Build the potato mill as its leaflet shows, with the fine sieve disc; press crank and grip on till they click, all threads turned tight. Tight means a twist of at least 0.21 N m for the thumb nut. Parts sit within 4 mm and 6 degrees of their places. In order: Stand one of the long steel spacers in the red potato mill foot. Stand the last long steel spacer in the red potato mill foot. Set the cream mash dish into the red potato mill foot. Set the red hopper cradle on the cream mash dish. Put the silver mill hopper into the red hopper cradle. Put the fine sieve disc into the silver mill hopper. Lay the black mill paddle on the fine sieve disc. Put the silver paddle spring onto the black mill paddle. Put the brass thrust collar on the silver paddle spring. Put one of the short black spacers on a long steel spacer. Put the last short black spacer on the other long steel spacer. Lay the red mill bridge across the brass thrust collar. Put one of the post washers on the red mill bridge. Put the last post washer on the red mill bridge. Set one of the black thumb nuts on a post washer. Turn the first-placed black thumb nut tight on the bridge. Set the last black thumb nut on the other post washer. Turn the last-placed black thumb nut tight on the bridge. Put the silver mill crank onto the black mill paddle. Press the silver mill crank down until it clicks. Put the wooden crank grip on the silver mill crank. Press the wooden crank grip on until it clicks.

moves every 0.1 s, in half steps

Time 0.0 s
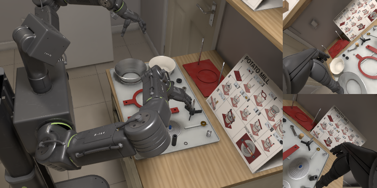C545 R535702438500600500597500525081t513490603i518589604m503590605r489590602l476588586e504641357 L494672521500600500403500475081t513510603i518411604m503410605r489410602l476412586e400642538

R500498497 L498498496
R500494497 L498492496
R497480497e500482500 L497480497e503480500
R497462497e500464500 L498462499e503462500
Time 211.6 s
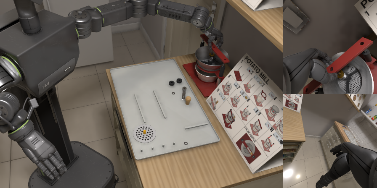C545 R437674358500600500584500445081t513490603i518589604m503590605r489590602l476588586e346649354 L592703537501600500405501469023t513478604i520442605m505442605r491464547l481465542e498658558

L494504500501502496500
L496506501
L496508499
L498508499
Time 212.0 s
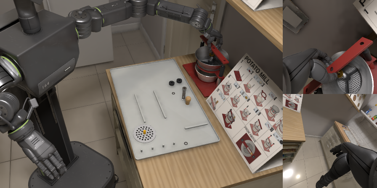C545 R437674358500600500584500445081t513490603i518589604m503590605r489590602l476588586e346649354 L592704537503600500405503470023t513478604i520442605m505442605r491464547l481465542e498659559

L498510499
L498510499
L496510501
L496508501
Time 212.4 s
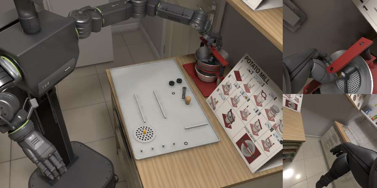C545 R437674358500600500584500445081t513490603i518589604m503590605r489590602l476588586e346649354 L592707537503600500405503470023t514478604i520442605m505442605r491464547l481465542e498659559

L496508501
L496508501
L496508501
L496504499
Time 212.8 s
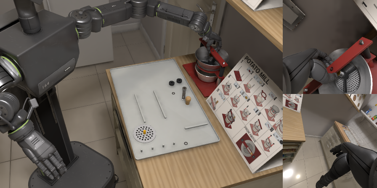C545 R437674358500600500584500445081t513490603i518589604m503590605r489590602l476588586e346649354 L591709537503600500405503470023t514478604i520442605m505442605r491464547l481465542e497660559

L499500498
L500498500
L500498500
L500500500
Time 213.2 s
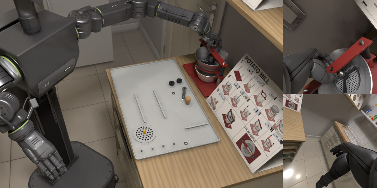C545 R437674358500600500584500445081t513490603i518589604m503590605r489590602l476588586e346649354 L592709537503600500405503470023t514478604i520442605m505442605r491464547l481465542e498660559

hold
L496500501
hold
L496502499
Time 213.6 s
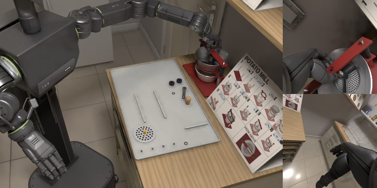C545 R437674358500600500584500445081t513490603i518589604m503590605r489590602l476588586e346649354 L592710537503600500405503470023t514478604i520442605m505442605r491464547l481465542e498660559

L497502497
L496504499t501481494
L498506501
L498508501
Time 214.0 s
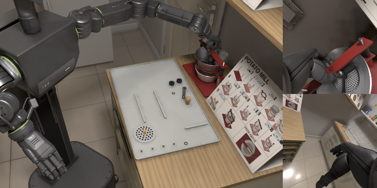C545 R437674358500600500584500445081t513490603i518589604m503590605r489590602l476588586e346649354 L592711537503600500405503470023t513478604i520442605m505442605r491464547l481465542e498660559

L498506499
hold
hold
hold
Lt501486496i499508498m499507497
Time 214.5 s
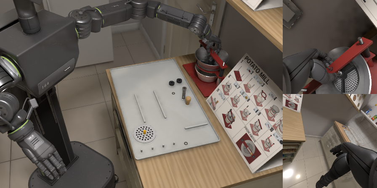C545 R437674358500600500584500445081t513490603i518589604m503590605r489590602l476588586e346649354 L592711537503600500405503470024t513478604i520442605m505442605r491464547l481465542e498660558

Lt500495499i500503499m500503499
L498498501t500501500i500499500m500499500
L498496499t500501500
L496478499t500501500i500498500m500498500
L496458493t500502500i500497500m500498500
L487442472t500506500i500494500m500494500r500501501l500500501
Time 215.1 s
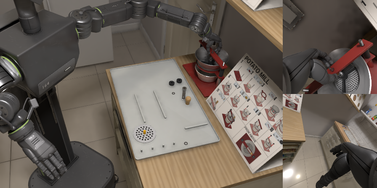C545 R437674358500600500584500445081t513490603i518589604m503590605r489590602l476588586e346649354 L592708536503600500405503470028t513480604i520440605m505440605r491464547l481465542e498660559

L476440444500502500500t500509500i500493500m500492500
L465456416500506500500m500494500r500502505l500501503
L460480398499508502500r500501503l501502505
L457504386499508502500r500501503l501501504
